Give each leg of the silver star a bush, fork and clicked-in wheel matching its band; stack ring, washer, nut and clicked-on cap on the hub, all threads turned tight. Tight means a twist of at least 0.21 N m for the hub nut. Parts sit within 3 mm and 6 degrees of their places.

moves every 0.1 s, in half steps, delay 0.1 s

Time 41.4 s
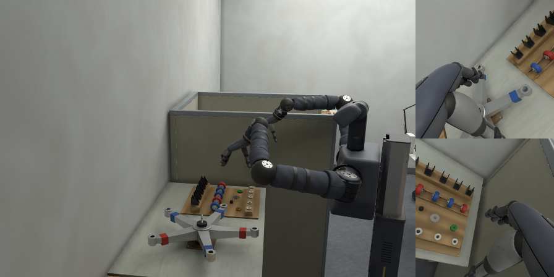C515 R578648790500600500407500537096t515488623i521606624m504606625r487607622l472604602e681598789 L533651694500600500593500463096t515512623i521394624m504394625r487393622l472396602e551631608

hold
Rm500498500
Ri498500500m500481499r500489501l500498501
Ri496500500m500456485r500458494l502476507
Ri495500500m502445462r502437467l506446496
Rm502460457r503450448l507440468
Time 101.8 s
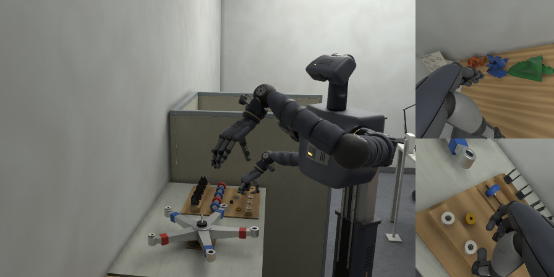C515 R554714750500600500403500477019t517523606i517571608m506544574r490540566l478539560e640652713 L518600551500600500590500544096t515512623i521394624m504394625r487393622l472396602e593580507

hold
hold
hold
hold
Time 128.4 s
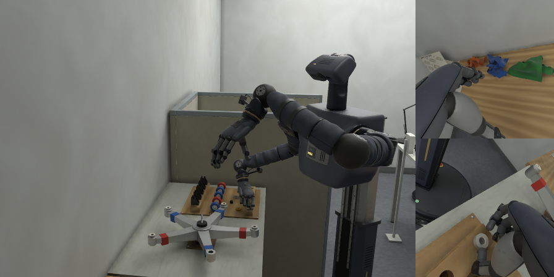C515 R552723731501600500524500403019t517523606i517571608m506543574r490540566l478539559e611643740 L518600551500600500590500544096t515512623i521394624m504394625r487393622l472396602e593579507

R500512500
R500506500
hold
Rt500504500i500496500
Rt500505500
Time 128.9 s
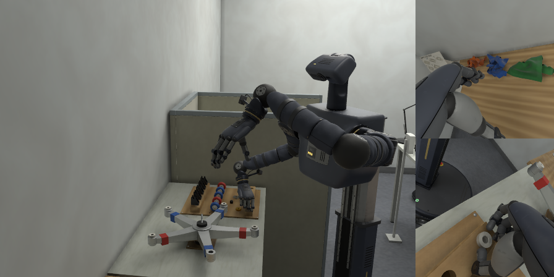C515 R552725731501600500524500403019t517523606i517571607m506543574r490540566l478539559e611644740 L518600551500600500590500544096t515512623i521394624m504394625r487393622l472396602e593579507

Ri500496500
Ri500496500
Ri500496500
Rt500497500i500496500
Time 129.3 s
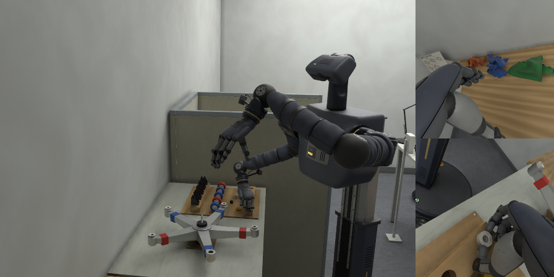C515 R552725731501600500524500403012t517527606i517565607m506543574r490540566l478539559e611644740 L518600551500600500590500544096t515512623i521394624m504394625r487393622l472396602e593579507

Rt500498500i500500501
Rt501510497i501492497m500500499r500500499l501500499
Rt502521491i503483490m500500497r500500497l501500497
Rt503527487i505477485
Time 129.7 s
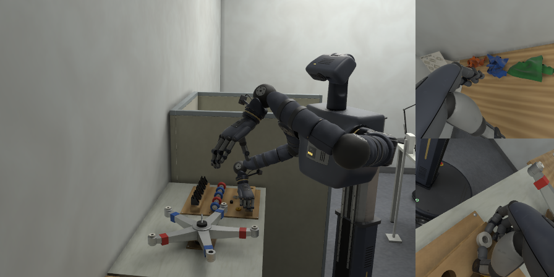C515 R552725731501600500524500403011t517527606i518563607m506543574r490540566l479539559e611644740 L518600551500600500590500544096t515512623i521394624m504394625r487393622l472396602e593579507

Rm500500497r500500497l501500497
Rt505526485i497476484m500500497r500500497l501500498
Ri503475483m500500497r500500497l500500498
Rt506526484m500500497r500500497l500500498
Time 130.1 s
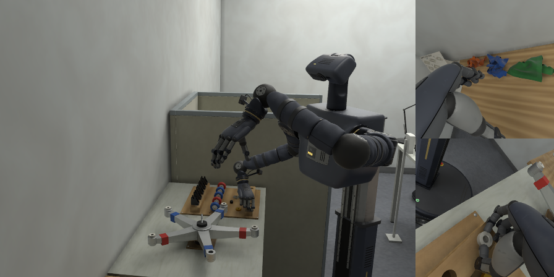C515 R552725731501600500524500403009t515529607i519563608m507543570r490540562l479539556e611644740 L518600551500600500590500544096t515512623i521394624m504394625r487393622l472396602e593579507

Rm500500497r500500497l500500498
hold
R501496498m500500497r500501498l500501498
R501486498
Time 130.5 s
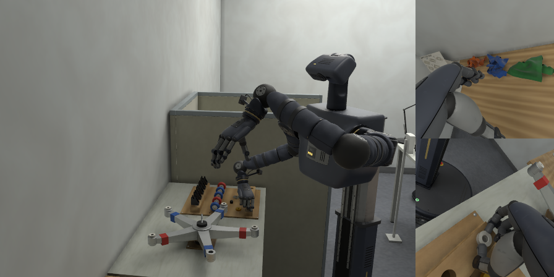C515 R552725731500600500524500403009t519529607i518564608m507543566r490540559l479539553e611644740 L518600551500600500590500544096t515512623i521394624m504394625r487393622l472396602e593579507

R501478498
R501472498m500501498r499501499l500501499
R501466498
R499458497
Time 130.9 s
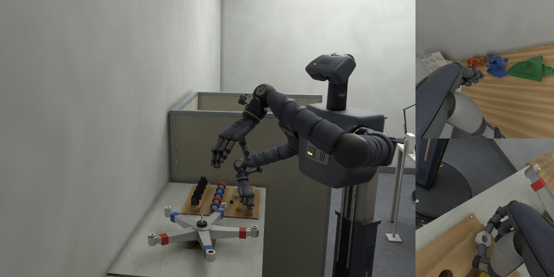C515 R552721731500600500524500403009t519529607i518563608m507544564r490541557l479540552e612643740 L518600551500600500590500544096t515512623i521394624m504394625r487393622l472396602e593579507

R496444489i506475482m500501500r500501499l500501500
R491432476500498500500e513494499
R481426450500496500500e506512492
R469428423500494500500
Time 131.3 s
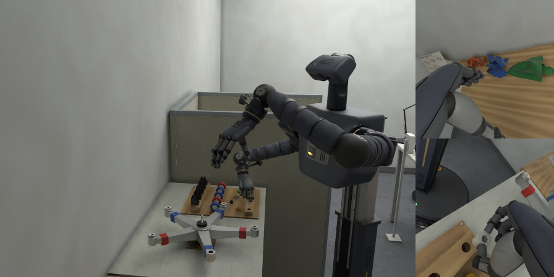C515 R551710729500600500524500403010t519529608i518563608m507545563r490542556l478542551e615640742 L518600551500600500590500544096t515512623i521394624m504394625r487393622l472396602e593579507

R461438401500492500500
R456452388500492500500
R454466383498492499500
R452474382498492499500e421514506
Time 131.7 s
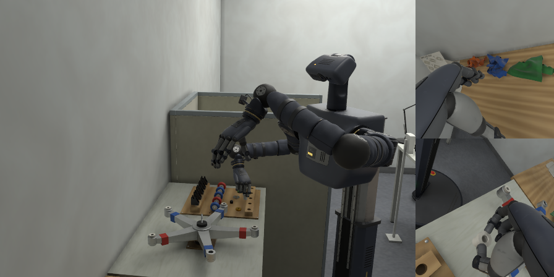C515 R543697709500600501529501404010t519529608i518563608m507545563r490542556l478542551e609643742 L518600551500600500590500544096t515512623i521394624m504394625r487393622l472396602e593580507

R453482380497490501500t502527483r500501499e406512504
R452488378497490501500
R452492378498490499500
R450494377500490500500
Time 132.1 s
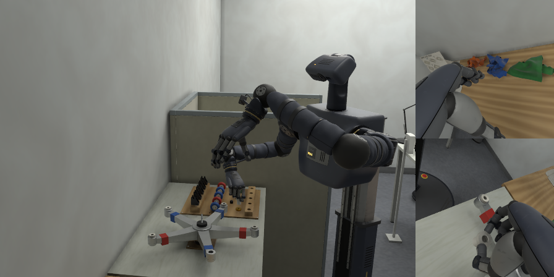C515 R534692684500600500536500407010t519529608i518563608m507545563r490543556l478542551e590646742 L518600551500600500590500544096t515512623i521394624m504394625r487393622l472396602e593580507

R449500379499490502500e394540444
R450502377497492501500e403550422
R452506378497492501500e412550408
R452506378497490501500e416544399
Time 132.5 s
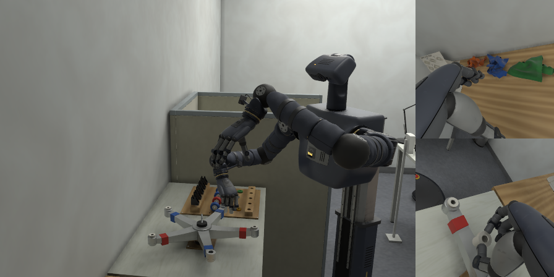C515 R524692658501600501542500409010t519529608i518563608m507545563r490543556l478542551e567654730 L518600551500600500590500544096t515512623i521394624m504394625r487393622l472396602e593580507

R452510378497490501500e424536391
R452512378499492502500e431528386
R452514378499494502500
R455514381499494502500
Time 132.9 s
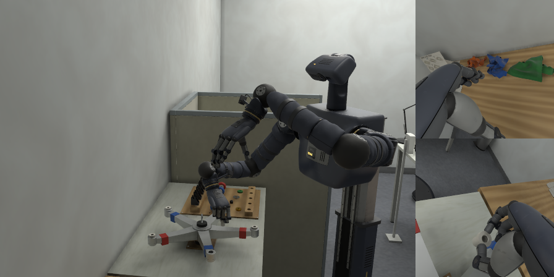C515 R513694632500600500549500413010t519529608i518563608m507545563r490543556l478542551e550661708 L518600551500600500590500544096t515512623i521394624m504394625r487393622l472396602e593579507

R458516394499494502500
R464518409t501526483
R475520434498498499500
R485518456
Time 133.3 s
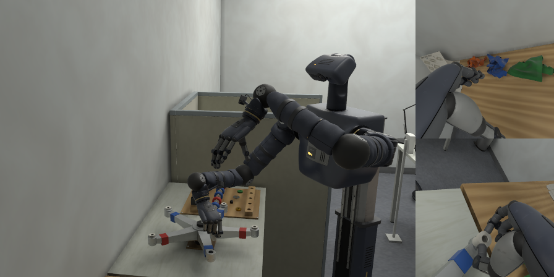C515 R504698607500600501552500415010t518529608i518563608m507545563r490543556l478542551e539661682 L518600551500600500590500544096t515512623i521394624m504394625r487393622l472396602e593580507

R492512479499500502500
hold
hold
hold
